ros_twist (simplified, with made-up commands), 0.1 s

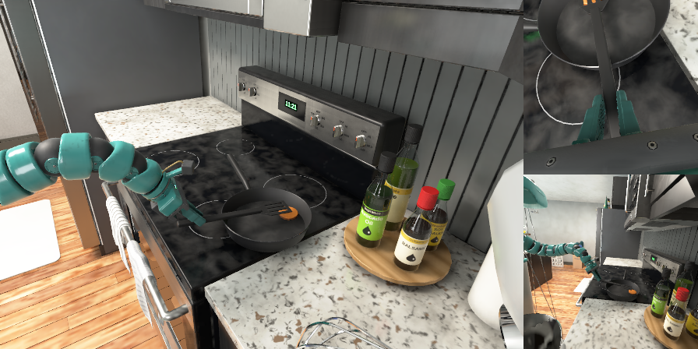R 709 -107 68, 60 -12 -79, -19 -98 0, 17. Camera 473 -711 561, 49 71 -50, 83 -56 3

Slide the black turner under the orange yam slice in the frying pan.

twist: {linear: {x: -0.032, y: -0.042, z: 0.023}, angular: {x: 0.00, y: 0.14, z: 0.18}}
gripper: {position: 0.000}
